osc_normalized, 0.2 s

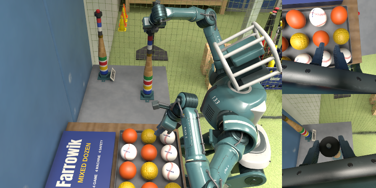R 484 -279 472, 27 -65 -71, -93 -37 -1, 47. L 345 249 295, 42 -5 -91, -13 -99 0, 24. Base. Camera 305 870 1030, 14 -74 -66, -98 -21 2

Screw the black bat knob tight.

[0.000, 0.000, 0.000, -0.005, -0.002, -0.005, -0.07, 0.000, 0.000, 0.000, 0.000, 0.000, 0.000, 0.55, 0.000, 0.000, 0.000]
